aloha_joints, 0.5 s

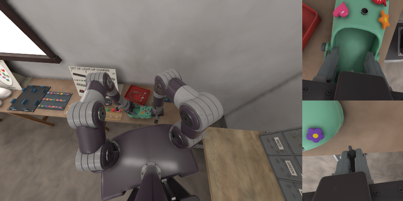R joints -16 10 81 86 -1 6 27, 276 -127 84, -5 -2 -100, -17 -99 2, 14. L joints -9 49 37 88 -102 -26 12, 381 40 68, -8 -42 -90, -98 18 0, 50. Torso joints 814. Base. Head -13 61. Camera 6 -14 892, 47 -11 -87, -23 -97 0
[-0.160, 0.857, 0.650, 1.538, -1.786, -0.456, 0.210, 0.53, -0.279, 0.178, 1.410, 1.501, -0.019, 0.103, 0.467, 0.15, 0.814, 0.000, 0.000, 0.000, -0.228, 1.063]

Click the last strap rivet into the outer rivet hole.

[-0.163, 0.866, 0.648, 1.533, -1.785, -0.453, 0.218, 0.54, -0.293, 0.102, 1.506, 1.633, -0.399, -0.365, 0.897, 0.00, 0.815, 0.000, 0.000, 0.000, -0.228, 1.063]
